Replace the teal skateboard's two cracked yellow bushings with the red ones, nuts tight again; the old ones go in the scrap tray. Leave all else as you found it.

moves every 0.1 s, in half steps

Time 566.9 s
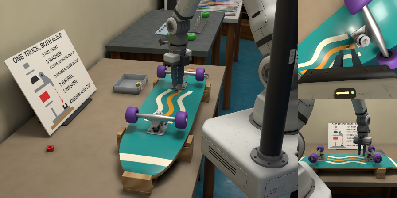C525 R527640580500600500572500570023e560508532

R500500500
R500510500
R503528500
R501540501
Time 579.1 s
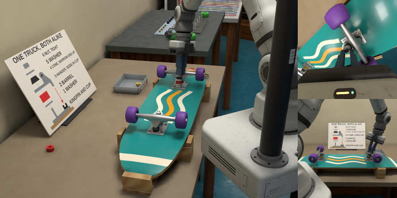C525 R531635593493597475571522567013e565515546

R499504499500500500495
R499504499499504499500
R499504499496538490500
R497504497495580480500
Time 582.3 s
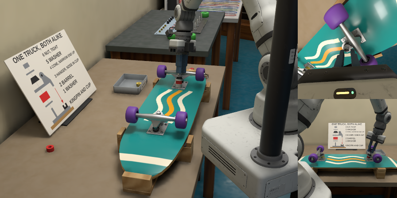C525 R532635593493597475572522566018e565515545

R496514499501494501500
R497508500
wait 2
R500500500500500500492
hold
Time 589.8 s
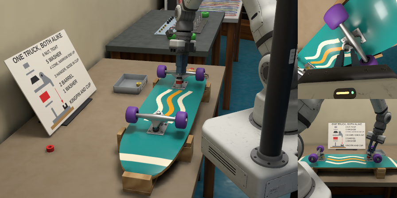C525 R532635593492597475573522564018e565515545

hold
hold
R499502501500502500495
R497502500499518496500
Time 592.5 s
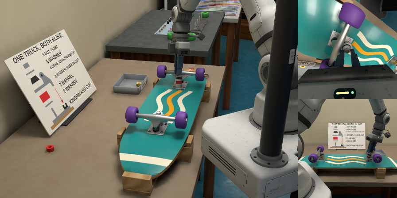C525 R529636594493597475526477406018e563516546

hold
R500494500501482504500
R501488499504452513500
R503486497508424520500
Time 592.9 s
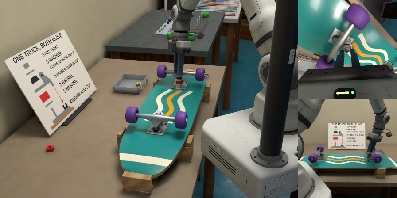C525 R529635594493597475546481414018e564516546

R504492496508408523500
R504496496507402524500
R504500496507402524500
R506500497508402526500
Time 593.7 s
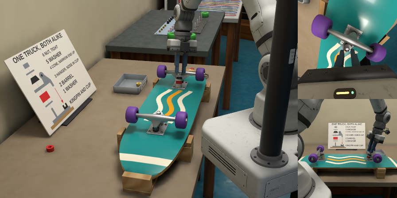C525 R531634593493597475594515530018e565514545

R507500502510402524500
R503506503507426518500
R499514499503462509492
R496516499
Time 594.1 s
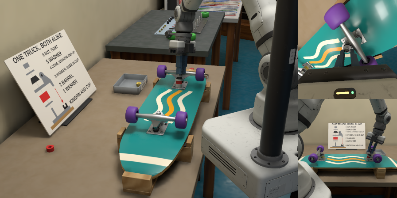C525 R531636593493597475571522567014e565515545

hold
R499504499500500500495
hold
R499504499499528493500
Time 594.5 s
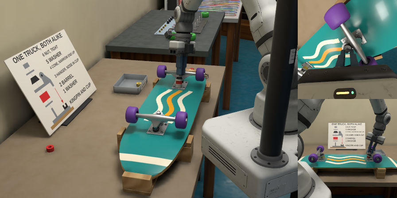C525 R531636593493597475572522566013e565515546

R496504499495572483500
R494504497492606474500
R493504498490616470500
R494504500490618470500
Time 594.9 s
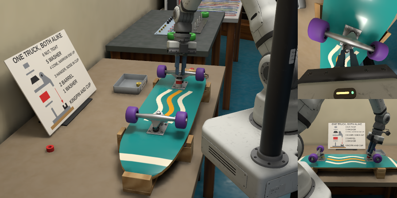C525 R530636593493597475599510513013e564515545

R494504500490618470500
R494504503492618472500
R494506503492618472500
R496506504492618472500
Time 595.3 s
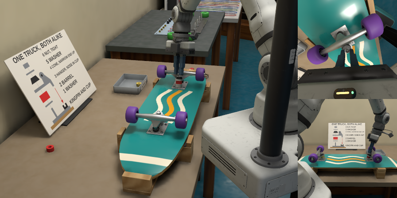C525 R529636593493597475570487430013e564516546

R499506504490618470500
R499506504493590479500
R501506501496548490510
R500504500500514497505
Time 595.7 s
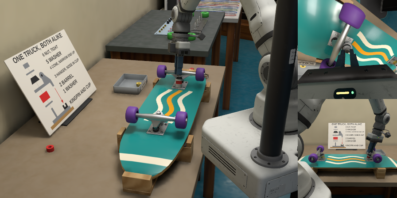C525 R529636594493597475526478406014e563516546

hold
R500502500500502500500
R501502501
R501494501501480504500
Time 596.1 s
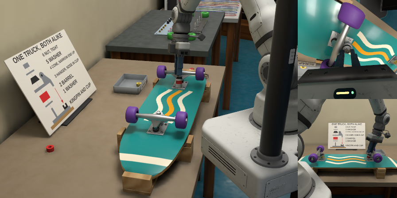C525 R529636594493597475526477406018e563516546

R501486499504448513500
R500484497505422520500
R501490496507410524500
R504496496508404526500
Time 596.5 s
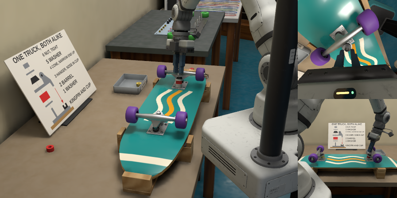C525 R529634593493597475573488433018e564515545

R506498497508402526500
R507500499510400524500
R507500499510400524500
R507500499507400524500
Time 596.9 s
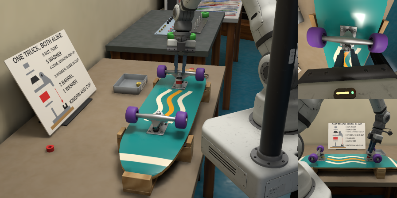C525 R530634593493597476600506496018e565514544

R506500500507402524500
R504502501507402524500
R506502503508402526500
R504506501507424518500
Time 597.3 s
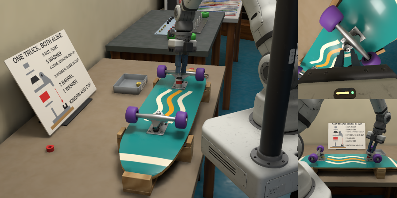C525 R532634593493597475577521560018e565515545

R500512500504462510492
R497514497
hold
hold
R499508499499500499496
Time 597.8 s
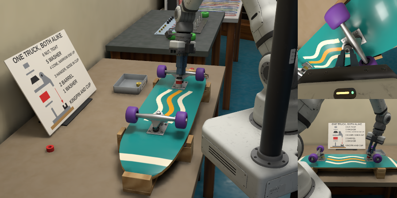C525 R531635593493597475571523567013e565515545

R496508499497528491496
R494506497493572482500
R494506497492606474500
R493506498490616470500
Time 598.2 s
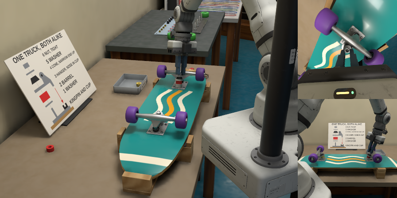C525 R531635593493597475593515532013e565515545

R493508498490618470500
R493508501490618470500
R494508503492618472500
R494508503490618470500
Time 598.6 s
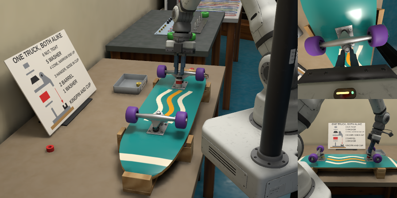C525 R530635593493597475589494454013e564515545

R496508504492618472500
R499508504492618472500
R500508503493590479500
R501508501494548489510
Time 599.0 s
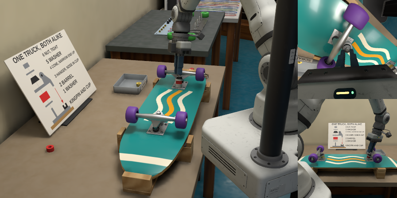C525 R529636594493597475531479407013e563516546

R501508499499514496505
hold
hold
hold
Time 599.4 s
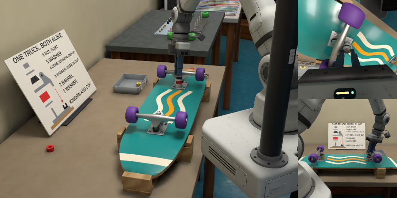C525 R529637594493597475526478406018e563516546

R500494500501482504500
R500484500504450513500
R501482499505422520500
R503490497507408524500
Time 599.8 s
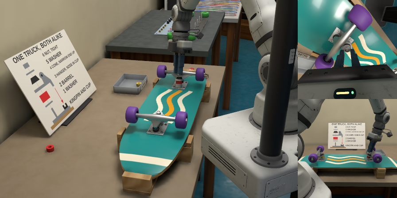C525 R529634593493597475554483418018e564515545

R504498496508404526500
R504500496508402526500
R506498497508400526500
R507500499507400524500
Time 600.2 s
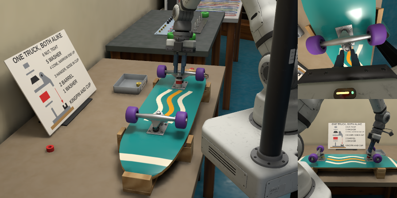C525 R530634593492597475596500470018e564515545

R507500499508402523500
R506500500510402524500
R504500501508400526500
R506502503507400524500
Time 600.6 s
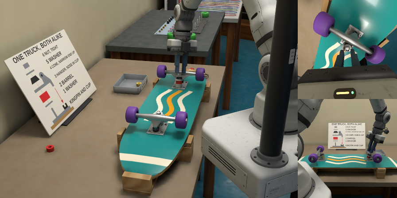C525 R531634593493597475591517538018e565514545

R504508501505424517500
R500514500504462510500
R499514499
hold
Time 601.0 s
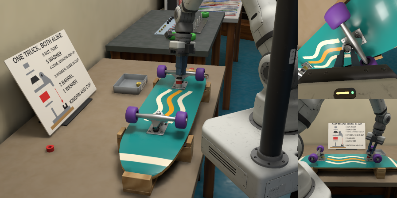C525 R531636593493597475571522567018e565515546

hold
hold
R500502500500502500492
hold
hold
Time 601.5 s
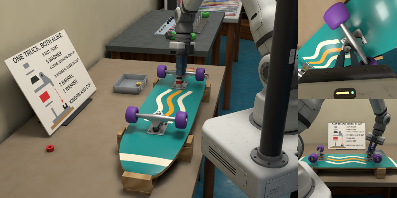C525 R531636593493597475571522567015e565515546

hold
R499500501499510496500
R497500500496548487496
R496500499493590479504
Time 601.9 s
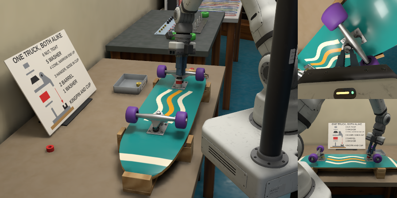C525 R531636593493597475580520557013e564516546

R494500500492612472500
R494500500490616470500
R494500503492616472500
R494500503492616472500
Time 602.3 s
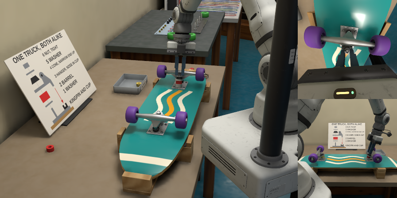C525 R530636592493597475598502482013e564516546

R496500504492616472500
R496500504490616473500
R497502506492616472500
R499502504492606474500
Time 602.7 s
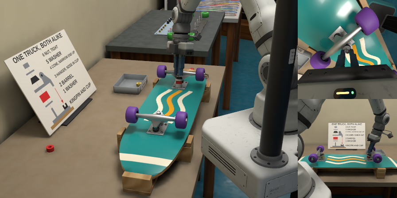C525 R529636593493597475553482417013e563516546

R500500503496566484500
R501500501497526494510
R501500501500504500505
R503500500500500500500
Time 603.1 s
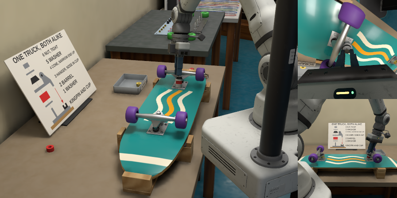C525 R529637594493597475525477406017e563516546

R501500499
hold
hold
R500498500501492501500
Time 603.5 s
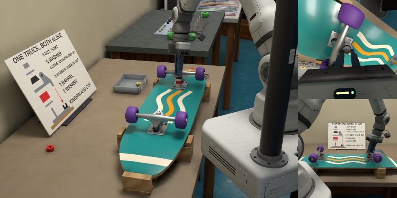C525 R529637594493597475525477406018e563516546

R500490500503466509500
R499484499505436517500
R500486497507414521500
R504494496507404524500
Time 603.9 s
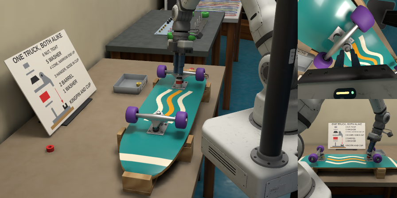C525 R529634593493597475560484422018e564515545

R506498497508400526500
R506500497508400526500
R506498497508402526500
R506500497507402524500
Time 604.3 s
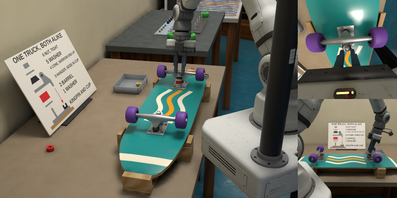C525 R530634593493597475596500471018e564515545

R508500500507402524500
R507502502510400524500
R506500503508400526500
R504502501508410523500
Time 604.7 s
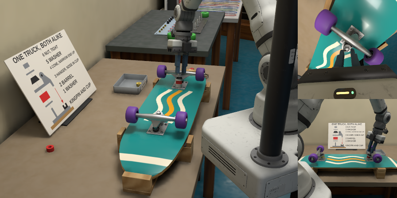C525 R531634593493597475587518546018e565515545

R500510500504444513500
R499516499501478504492
hold
R500504500
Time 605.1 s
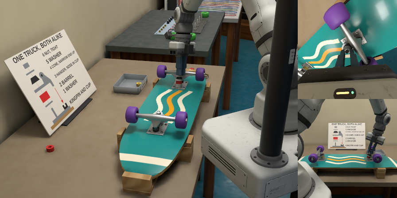C525 R531636593493597475571522567013e564516546

R500502500500500500496
R499502499500510497500
R497502500497550489496
R496502499493590479500
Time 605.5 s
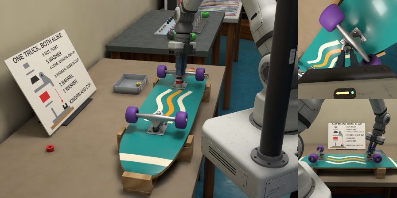C525 R531636593493597475580520557013e564515546

R494502497490612473500
R494502500490618470500
R494502500490618470500
R494502503490618470500
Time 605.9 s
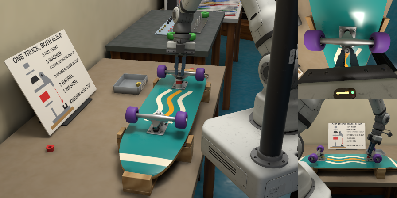C525 R530636593493597475596500472013e564516546

R494502503492618472500
R496502504492618472500
R497502506492618472500
R499502504492606474500
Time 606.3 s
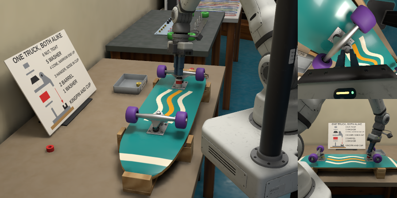C525 R529636593493597475544481413013e563516546

R500502503495568483500
R501502501497528494510
R500502500500504500505
hold
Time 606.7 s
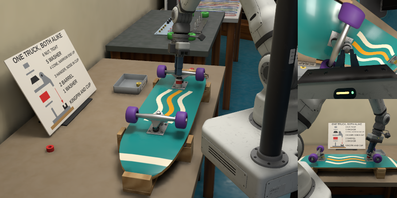C525 R529637594493597475525477406018e563516546

hold
R500498500501492501500
R500490500503466509500
R500484500505436517500
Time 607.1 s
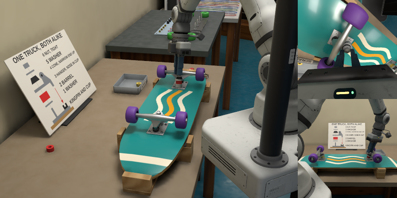C525 R529636594493597475540480410018e563516546

R503486497507414521500
R504494496508404523500
R504498496508402526500
R506500497508400526500
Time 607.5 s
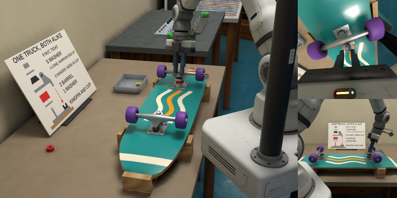C525 R529634593493597475584493447018e564515545

R507498499507400524500
R507500499507400524500
R506500500508402526500
R506502500508402526500
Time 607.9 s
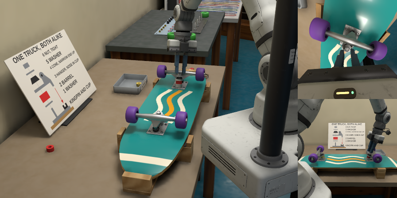C525 R531634593493597475599511513018e565515545

R506500500508402526500
R504504501507410521500
R501510501504442513500
R499514499503476506492
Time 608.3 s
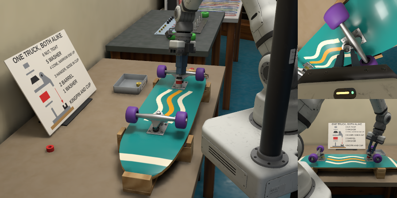C525 R532635593493597475572522565018e565515545

R497512500
hold
hold
hold
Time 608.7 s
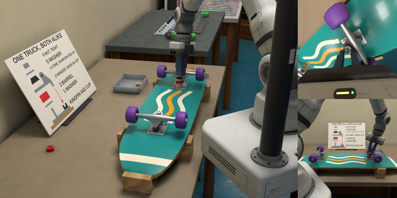C525 R531637593493597475571523567018e565516546

hold
R500500500
R500500500500502500495
R500500500499512496500
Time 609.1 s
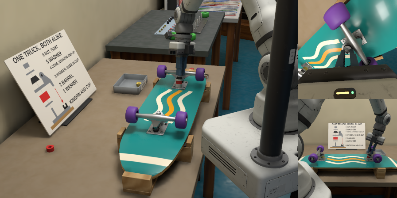C525 R531637593493597475571523566013e565516546

R499500499496550487500
R496500499493588479500
R496500499492610472500
R494500500490616470500
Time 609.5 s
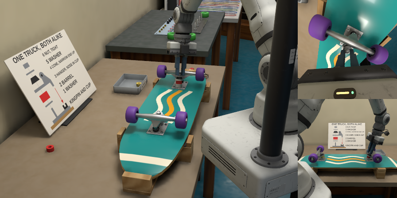C525 R530636593493597475599510512013e564516546

R494500500490616470500
R496500501490616473500
R494500503490616473500
R496502504492616472500
